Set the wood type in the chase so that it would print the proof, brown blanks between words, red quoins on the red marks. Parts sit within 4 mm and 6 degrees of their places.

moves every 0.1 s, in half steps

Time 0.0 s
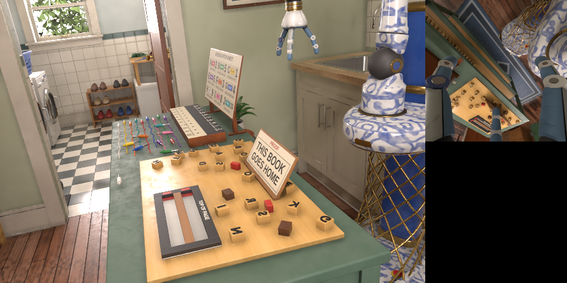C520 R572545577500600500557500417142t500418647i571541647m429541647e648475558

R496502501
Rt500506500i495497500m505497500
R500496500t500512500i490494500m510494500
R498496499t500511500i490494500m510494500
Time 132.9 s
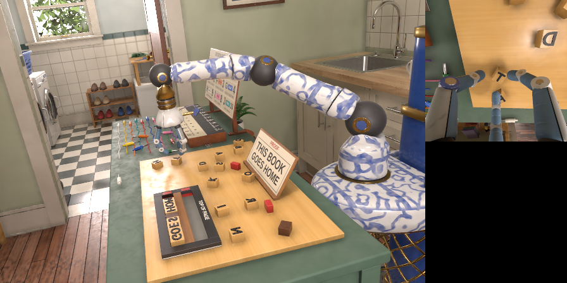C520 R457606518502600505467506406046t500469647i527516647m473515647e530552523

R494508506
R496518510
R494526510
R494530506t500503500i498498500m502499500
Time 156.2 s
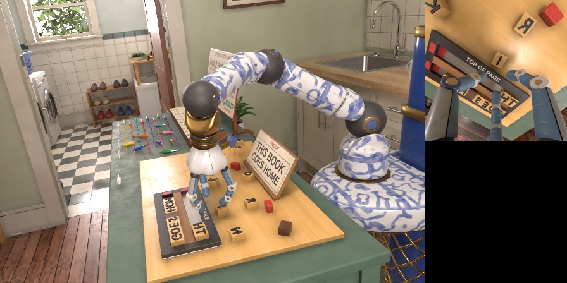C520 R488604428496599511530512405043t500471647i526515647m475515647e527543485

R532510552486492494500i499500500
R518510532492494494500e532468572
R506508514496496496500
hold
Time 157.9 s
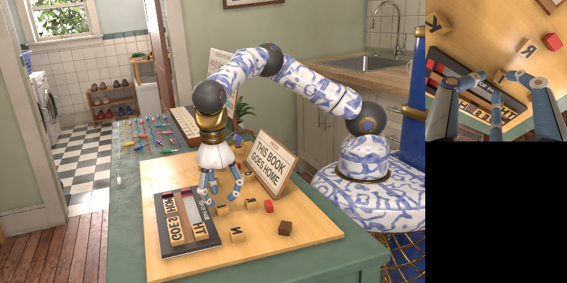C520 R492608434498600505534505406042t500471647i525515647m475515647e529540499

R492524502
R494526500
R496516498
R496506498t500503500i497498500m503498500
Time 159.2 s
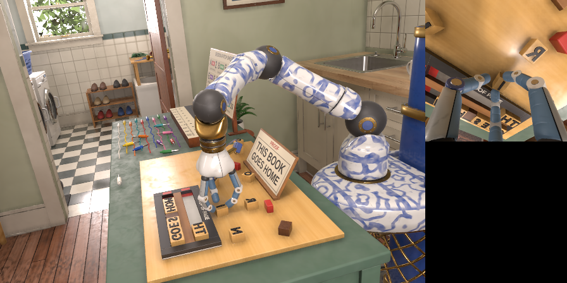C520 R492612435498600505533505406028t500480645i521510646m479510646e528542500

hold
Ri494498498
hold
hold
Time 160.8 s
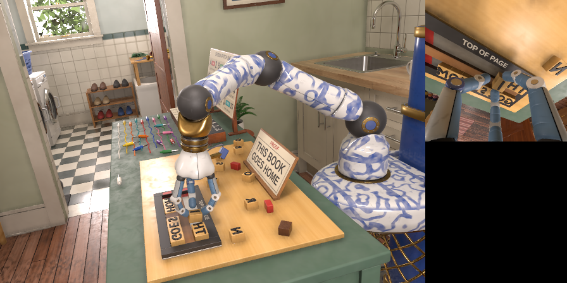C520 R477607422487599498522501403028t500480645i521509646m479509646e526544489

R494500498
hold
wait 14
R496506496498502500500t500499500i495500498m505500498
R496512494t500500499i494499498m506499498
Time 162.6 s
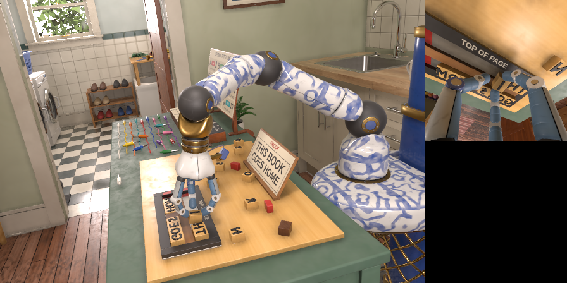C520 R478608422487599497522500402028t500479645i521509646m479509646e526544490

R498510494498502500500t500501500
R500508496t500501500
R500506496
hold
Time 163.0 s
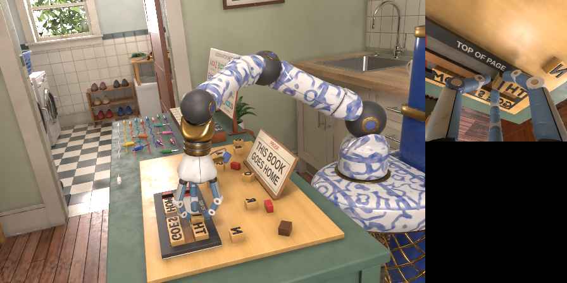C520 R478609422486599497521500402028t500480645i521509646m479509646e526544490

R494504494502500494500
R492506494502500490500
R490508494502500486500
R490508496502500484500
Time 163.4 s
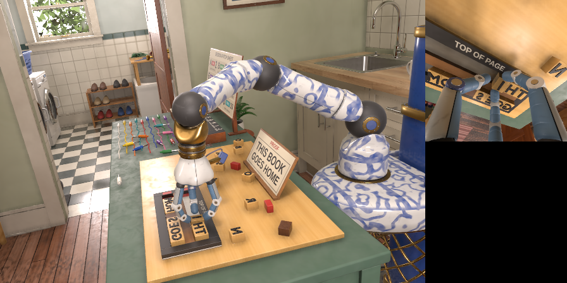C520 R478611421495600499521500402028t500480645i521509646m479509646e524547487

R490508494502500488500i494499498
R492506494502500492500
hold
R492502496500500498500
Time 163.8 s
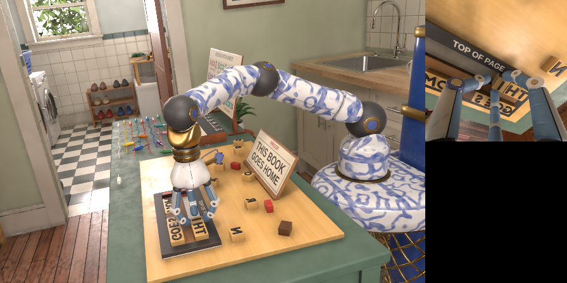C520 R478611421500600500521500402028t500480645i521509646m479509646e522550483

hold
hold
R494500498
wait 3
Rt500499500i495500498m506500498
Rt500496501i499502500m502502500
R494498496t500492502i503504501m498504501
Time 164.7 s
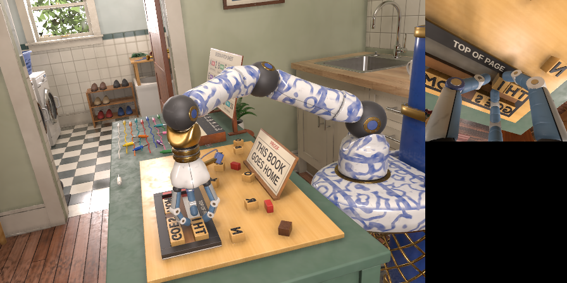C520 R478611421500600500521500402029t500479645i521510646m479510646e522551483

Rt500492502i504505501m496505501
Rm496504500
Rm497503500
Rm499501500
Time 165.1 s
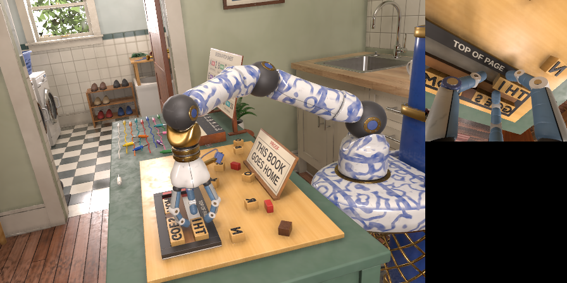C520 R478611421500600500521500402042t500472647i525514647m475515646e522551483

hold
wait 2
R492490498
R494480500
R498472512500502500500e522458538
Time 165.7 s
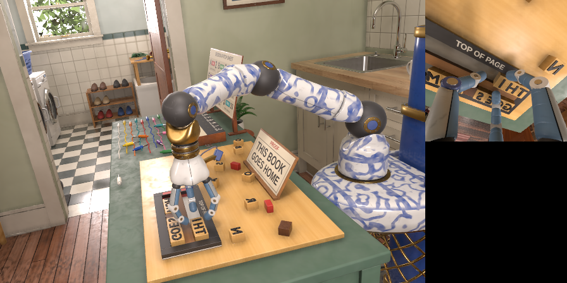C520 R478609421500600500521500402042t500471647i525514647m475515647e523550483

R500470534500504500500t500498500i502501500m499501500
R506478570502508500500
R514490602502512500500
R520498622502516498500m499500500e562434626
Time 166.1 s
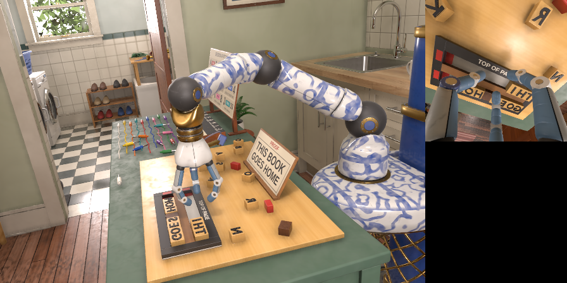C520 R480604436499600501515501401045t500470647i527515647m474515647e527543496

R520502634502516498500e574440628
R520502636502516498500e586442618
R522500638504516498500e594446608
R522500636504516498500e600450598
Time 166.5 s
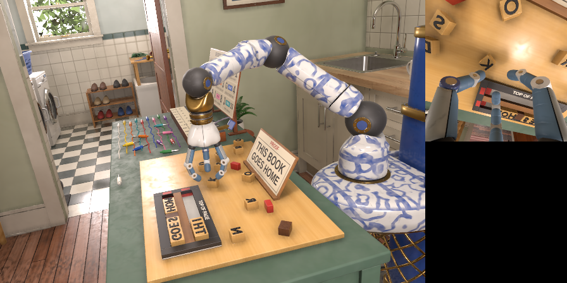C520 R486604466499600503503503400046t500469647i527515647m473515647e539536519

R520502634504516498500e604456588
R518506622502514498500e600464574
R514508602502514498500e590470560
R508508566e572476540
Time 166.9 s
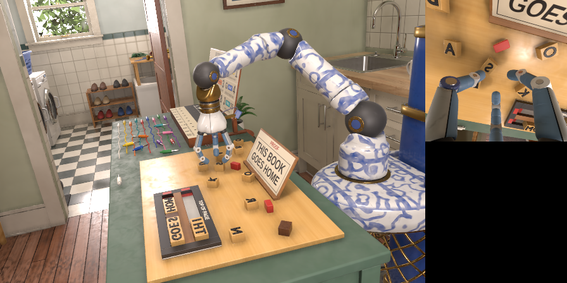C520 R492605492500600504491504400046t500469647i527515647m473515647e552533533

R500508532502504498500e556478524
R496506512e546478516
Re542478514
hold
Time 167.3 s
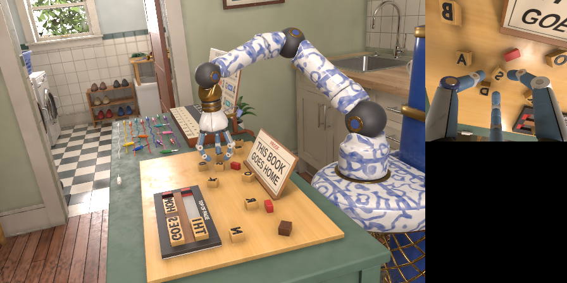C520 R493606497501600505490505401046t500469647i527515647m473515647e554533535

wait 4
R494500502
hold
R494502500
hold
hold
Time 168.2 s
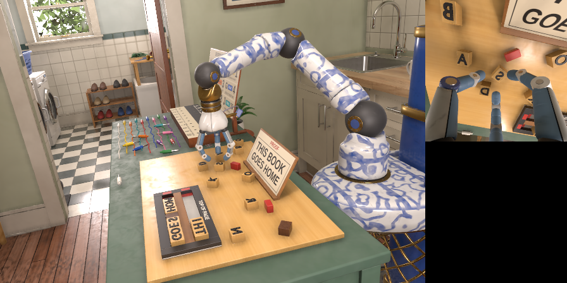C520 R492606497501600505490506401046t500469647i527515647m473515647e553533535

R498504502500510502500
R502506504500520502500
R502512504498520500500
R500520502498516500500
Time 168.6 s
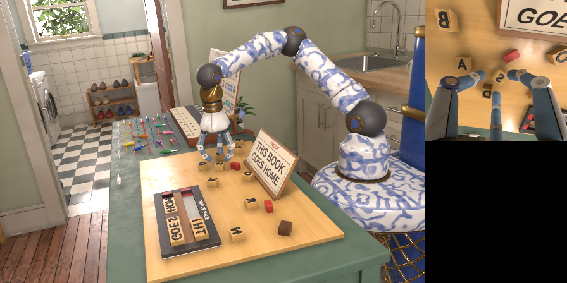C520 R494607498501600505479505402046t500469647i527515647m473515647e555532535

R498524502
R496526500t500503500i497498500m503499500
R494520500t500509500i492496500m507496500
R494512498t500512500i489494500m511494500
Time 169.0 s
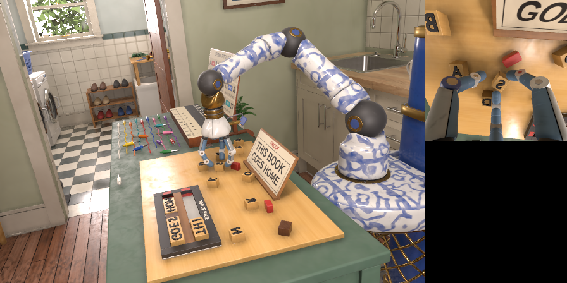C520 R494612498501600505475505403040t500473647i525514647m476514647e554533535

R494506500t500502499i497498499m503498499
R494504500500502500500t500503498i494497497m506497497
Rt500502498i493497496m507497496
Rt500505498i492497497m508497497
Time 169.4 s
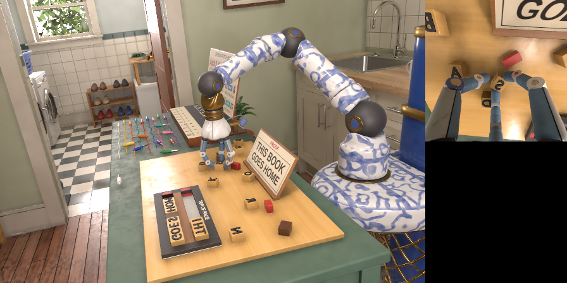C520 R494613498501600505475505403029t500479645i521510646m479510646e554533535

Rt500503499
hold
hold
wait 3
R496490500
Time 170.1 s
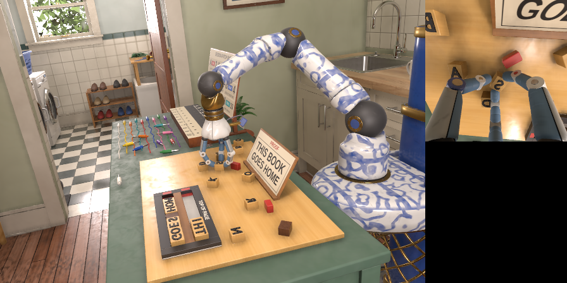C520 R494612498501600505475505403027t500482644i521510646m479510646e554533535

R494476496
R490464482498496502500e544472504
R486460462498490502500
R478466428498484504500
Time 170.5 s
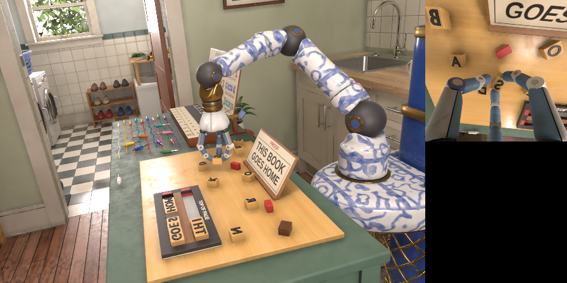C520 R492604492500600505479504402027t500482644i521509646m479510646e554531533

R470476392498480506500
R464490370498476508500e480484452
R460498362498474508500e472492448
R460500358496474508500e470496440
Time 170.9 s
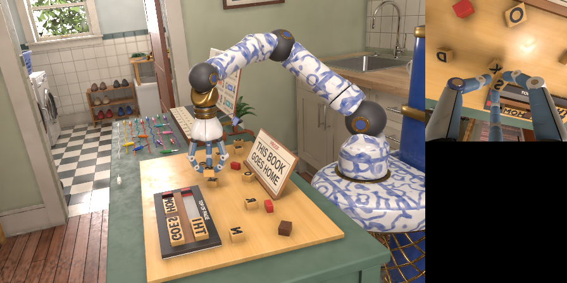C520 R485602464494600504498504400027t500482644i521509646m479510646e542533519

R460500356494474510500e474498436
R462500360494474510500e476500434
R464504370494476508500e480502436
R468514396494478506500e490500452
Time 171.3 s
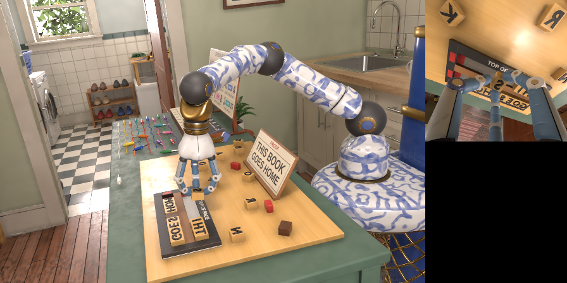C520 R478603434488599500516502401027t500482644i521509646m479510646e530539500

R476522428496484506500e500496476
R484520462
R490518486
R492510496
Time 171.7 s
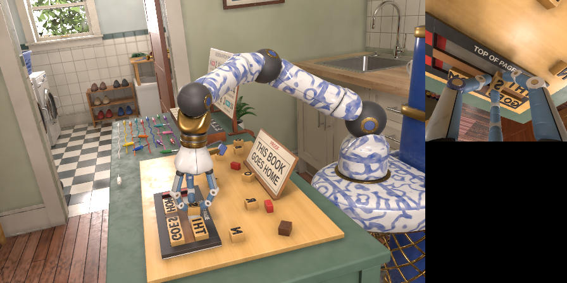C520 R476607427486599498522501402027t500482644i521509646m479510646e526543493

hold
hold
hold
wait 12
R496508496500498500500
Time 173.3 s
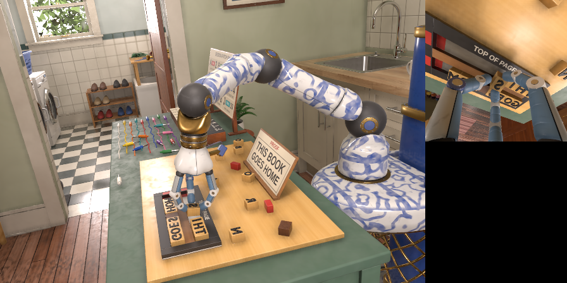C520 R476607427486599498521501402027t500482644i521509646m479510646e526544493

R498514492500496498500i493499498m506499498
R498512492m507499498
R498508496i493498498
R498506496
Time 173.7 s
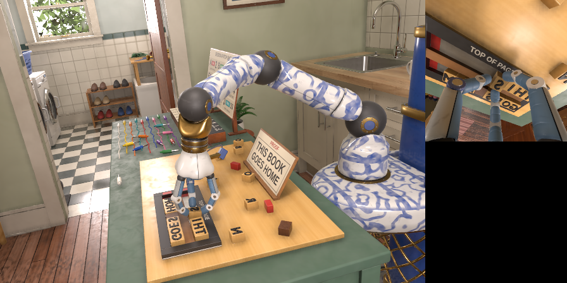C520 R477609427487599498523501403027t500482644i521509646m479510646e526544493

R498504496m507498498
R496506494500500496500
R494506494502500490500i493499498
R490508494502500486500
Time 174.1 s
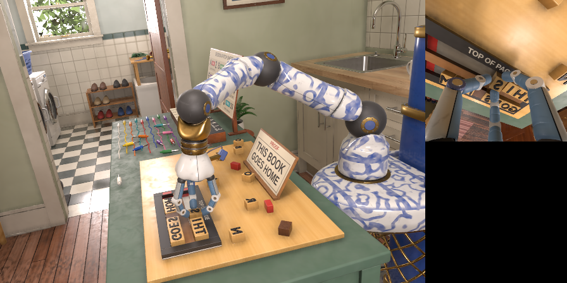C520 R477610426490600499523501403026t500482644i520509646m478509646e525546492

R490508494502498484500
R490506494502500486500
R490506496502500490500
hold
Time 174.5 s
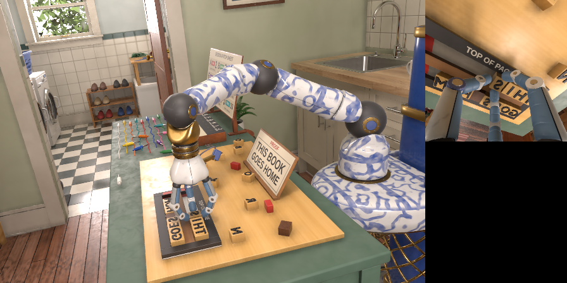C520 R477612426500600500524500403026t500482644i520509646m479508646e522550487

hold
hold
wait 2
R494500496500500500500
hold
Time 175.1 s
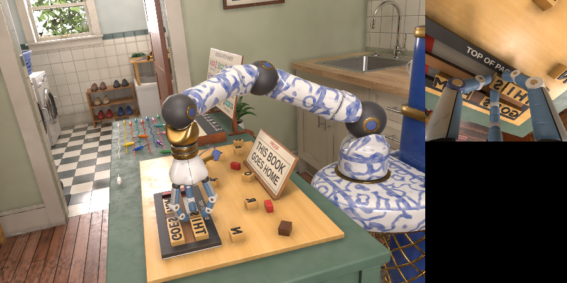C520 R477612426500600501524501403026t500482644i520509646m479508646e522550487

Ri494500498m507500498
Rt500496501i498502499m503502499
Rt500491502i503505500m498505500
Rt500490502i504505501m496506501
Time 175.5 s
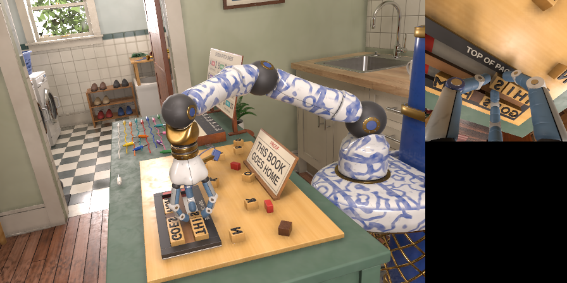C520 R477612426500600501524501403031t500478645i522511646m478510646e522550487

Ri504505501m496505501
hold
R494500498i501501500m499501500
Rt500499500
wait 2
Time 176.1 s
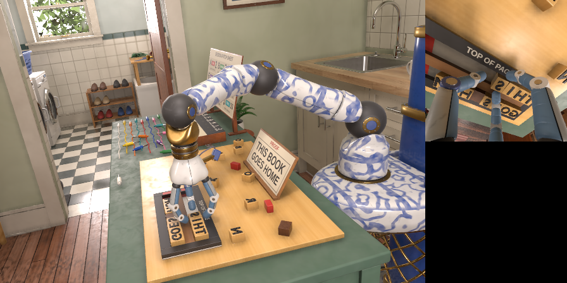C520 R477612426500600501524501403042t500471646i525515647m475515647e522550487

hold
hold
R494500496
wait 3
R494490496
R496478496
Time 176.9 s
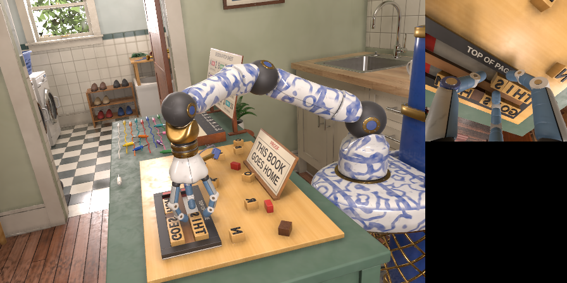C520 R477610426500600501524501403042t500471646i525515647m475515647e523550486

R506470492500492500500
R522470488500482500500t500498500i502501500m499501500
R550478478502468500500e530448534
R576490470502456500500e532448536
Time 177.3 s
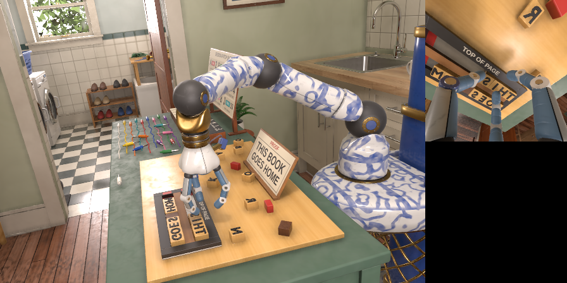C520 R486604422499600502541502409045t500469646i526515647m474515647e525546487

R594498464502448500500m499500500e534448532
R604500462502444500500e536450526
R604500460502446500500e532454516
R604500460502446500500e530458508
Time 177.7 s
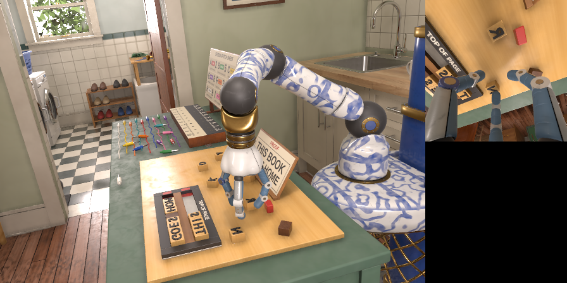C520 R509604414497600503574505433046t500469646i527516647m473515647e528540489

R594506464500448500500e526464504
R580510468500454500500e520472500
R552512478500470498500
R524512488500484498500
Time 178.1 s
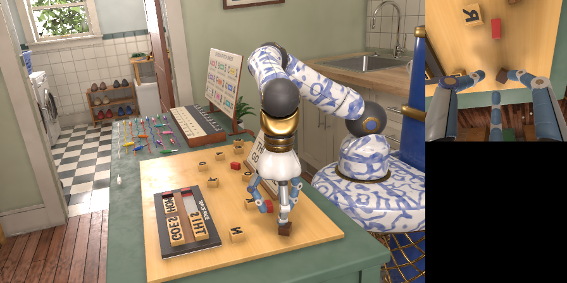C520 R524606409495600503590506456046t500469646i527516647m473515647e529539487

R506508494
hold
hold
hold
hold
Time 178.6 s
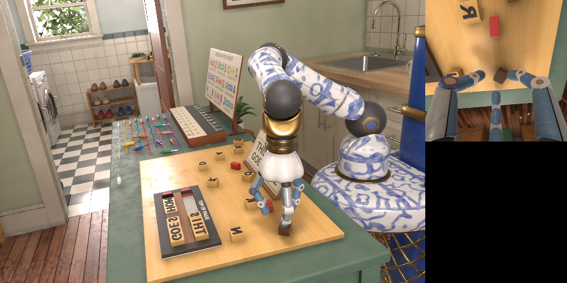C520 R525606409495600502590505458046t500469646i527516647m473515647e529539486

R496508498
R494518500498498500500
R492526500
R494530500t500502500i497498500m503499500
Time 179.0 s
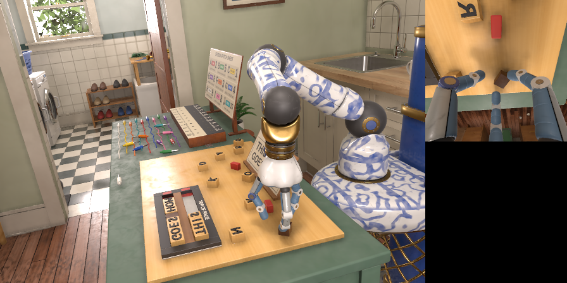C520 R524610409495600502591505459046t500469646i527516647m473515647e528540487

R498524498t500508500i493495500m508496500
R498514498t500511500i489494500m511494500
Ri493496500m507496500
R496504496t500501499i495498498m504498498
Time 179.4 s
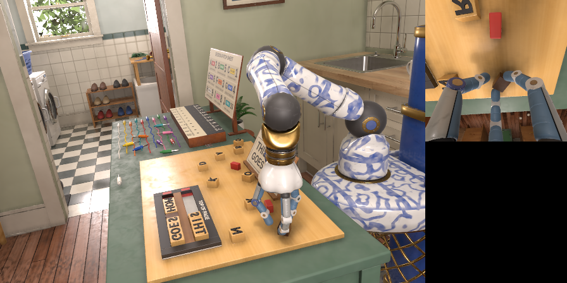C520 R524613409495600502591505459029t500479646i521511648m479511648e528541487

Rt500500498i493497496m506498496
hold
hold
hold
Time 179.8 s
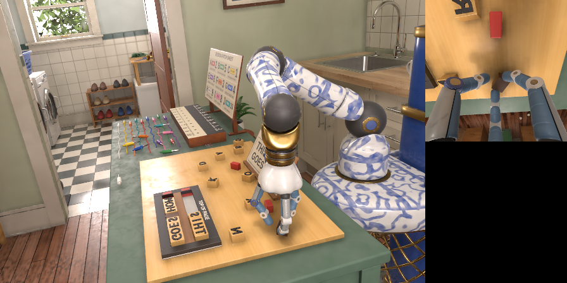C520 R524613409495600502591505459029t500479644i521509646m479510646e528541487

hold
hold
R498500498
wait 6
R498500498
R498490498
R494476498
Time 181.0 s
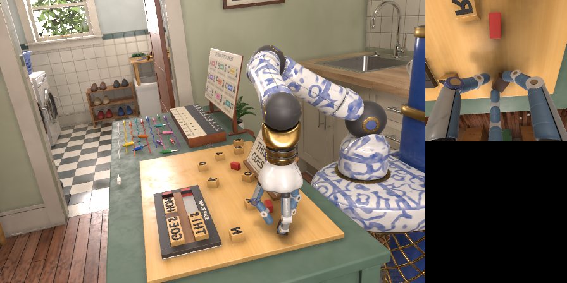C520 R525612409495600502591505458029t500479644i521509646m479510646e528540487

R482464504500508500500
R464458514498520500500e524468530
R430464532494536500500
R396476548492552502500
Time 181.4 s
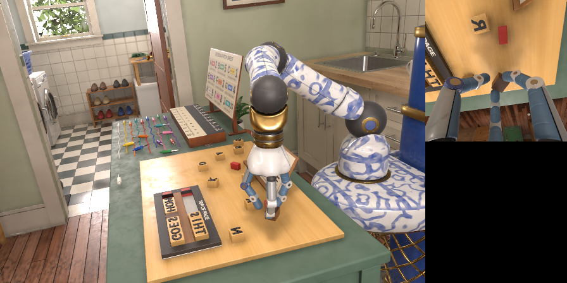C520 R517604413495600500584504445029t500479644i521509646m479510646e530539491

R376488556490560504500
R372498556490562506500e518484546
R372504556492564506500e514488538
R376508554494562508500e514488530
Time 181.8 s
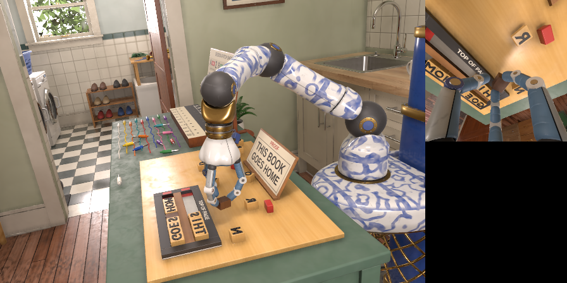C520 R490602426492600497550502413029t500479644i521509646m479510646e529540497

R402516542494550508500
R430524528496536506500
R460524514498520504500
R482520502
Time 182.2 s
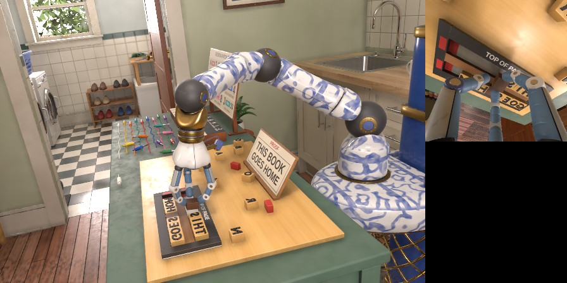C520 R475606433487599498523501403029t500479644i521509646m479510646e527544498

R494512498500502502500
hold
hold
R494500498
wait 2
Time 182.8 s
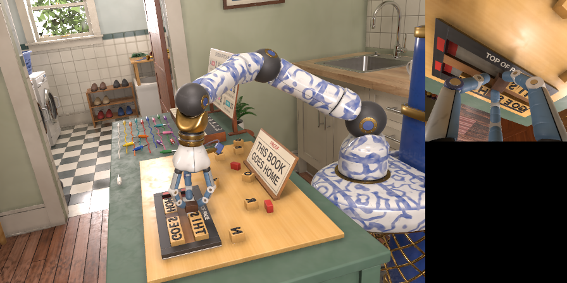C520 R475608433486599498522501403029t500479644i521509646m479510646e527544498

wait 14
R496506498498502500500t500499501i496500499m505499499
R498512498496502500500t500500501i495500498m506499498
R498512498496502500500i494500498
R500508498t500501500
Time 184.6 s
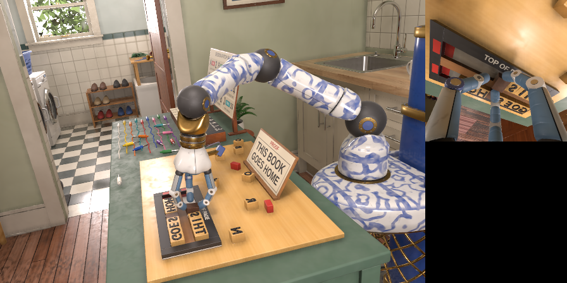C520 R475610433486599496521500402029t500478645i521509646m479510646e527544499

R500506496
R496504496500500498500
R494504496500500494500i494499498
R494506494500500490500
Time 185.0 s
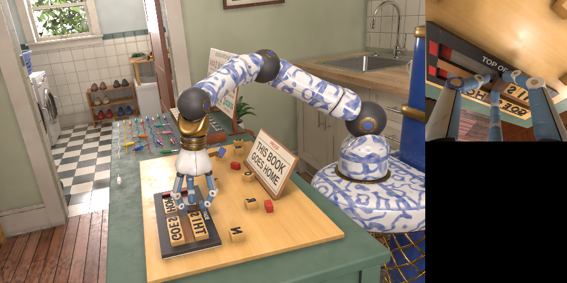C520 R476611433488599497521499402029t500479645i521509646m479510646e526545499

R492508494502500486500
R488506494504500484500m507499498
R490504494504500486500
R492502496502500492500
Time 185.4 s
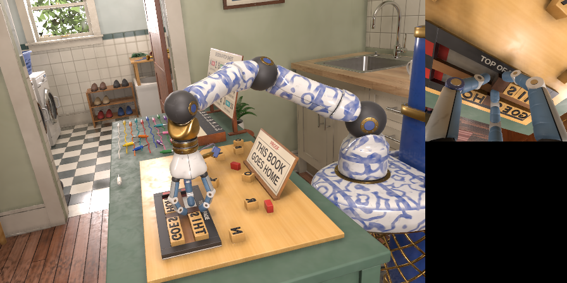C520 R475612432498600499521499402029t500479645i520509646m478510646e523549493

hold
hold
hold
hold
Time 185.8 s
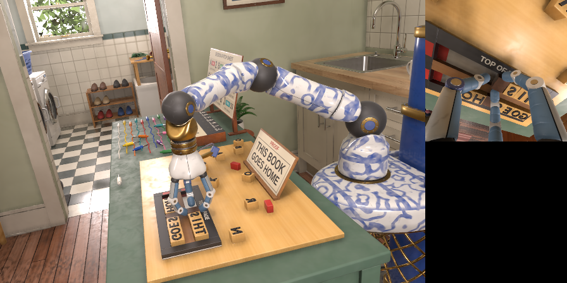C520 R475612432500600499521500402029t500479645i520509646m478510646e523549493

hold
R492502498
hold
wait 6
Ri495500498
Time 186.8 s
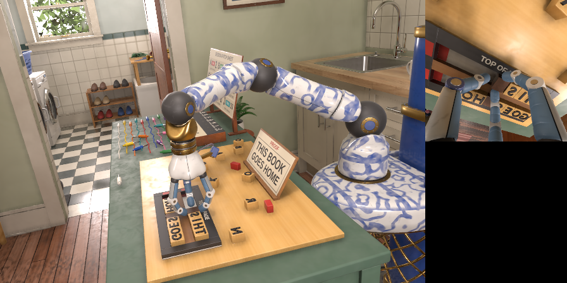C520 R475612432500600499521500402029t500479645i520509646m478510646e523550493

Rt500497500i498502499m503501499
R494498498t500494501i502504500m499504500
Rt500492501i504505501m496505501
Ri504504501
